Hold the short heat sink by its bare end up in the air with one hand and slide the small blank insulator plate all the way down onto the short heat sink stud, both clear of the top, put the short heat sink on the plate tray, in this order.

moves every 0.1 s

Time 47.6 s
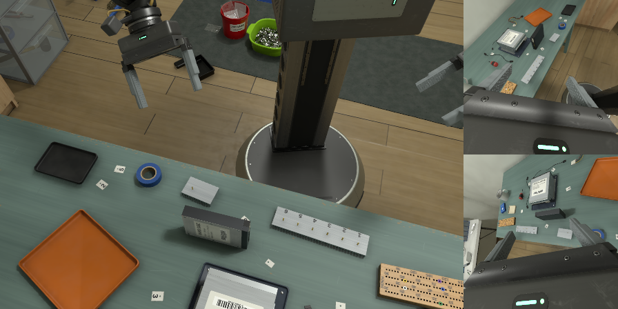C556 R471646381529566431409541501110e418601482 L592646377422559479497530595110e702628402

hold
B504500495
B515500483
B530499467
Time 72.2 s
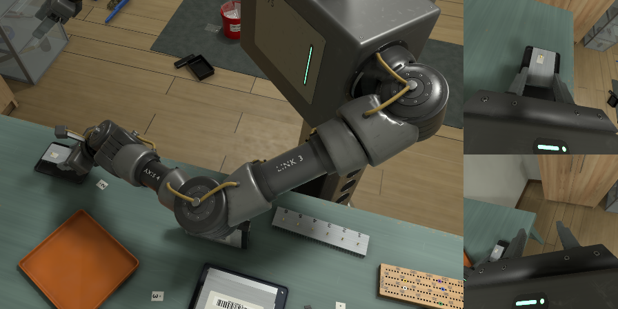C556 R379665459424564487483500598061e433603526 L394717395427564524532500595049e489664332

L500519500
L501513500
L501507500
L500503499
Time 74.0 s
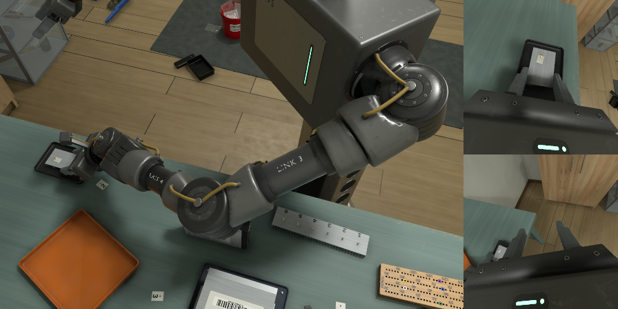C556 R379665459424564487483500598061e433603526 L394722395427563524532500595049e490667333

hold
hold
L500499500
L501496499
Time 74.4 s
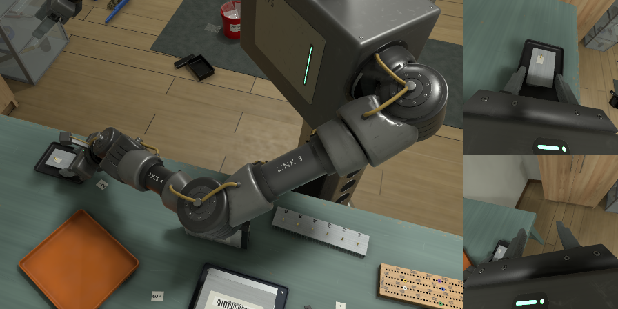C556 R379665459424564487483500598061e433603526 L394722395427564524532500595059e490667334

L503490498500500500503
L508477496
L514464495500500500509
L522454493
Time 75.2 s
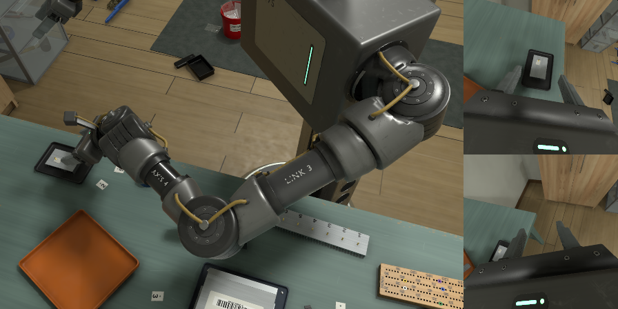C556 R379665459424564487483500598061e433603526 L405699391426563524532500595075e492658320

hold
hold
L501500500
L501500500
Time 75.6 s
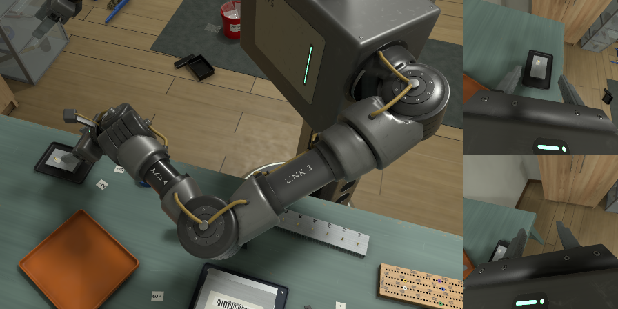C556 R379665459424564487483500598061e433603526 L406697391427564524532500595075e492657320

hold
hold
hold
hold
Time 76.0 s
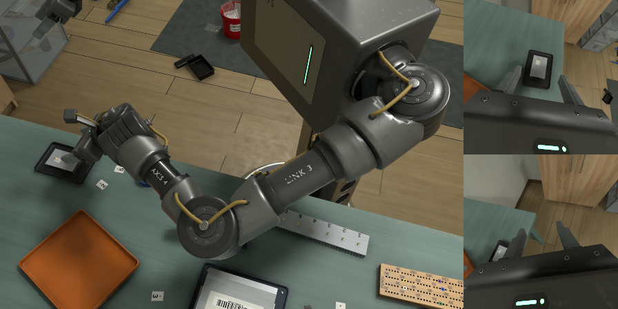C556 R379665459424564487483500598061e433603526 L406697391427564524532500595075e492657320

hold
hold
hold
hold
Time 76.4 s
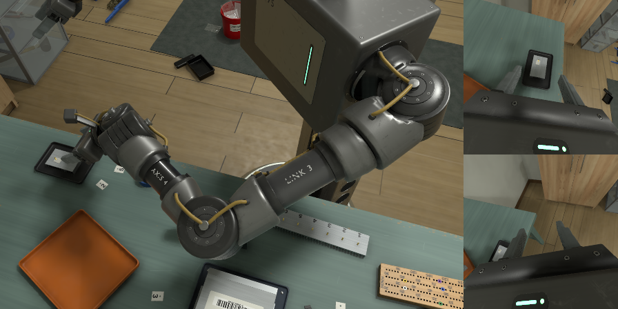C556 R379665459424564487483500598061e433603526 L406697391427564524532500595075e492657320

done
